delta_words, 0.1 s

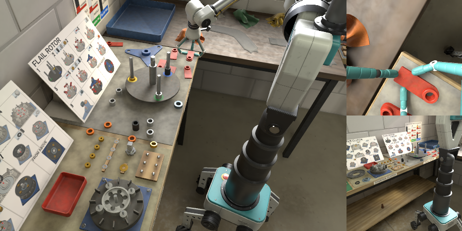R 142 838 1245, 3 98 19, -21 19 -96, 34, tips 0 -20 168, 22 11 168, -22 12 168. Base. Camera 1624, 4 73 68, 100 -5 0

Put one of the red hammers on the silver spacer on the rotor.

R right 1 down 4 away 1 tipaway 0 close 18t500506493i487494492m513493492 B500500500
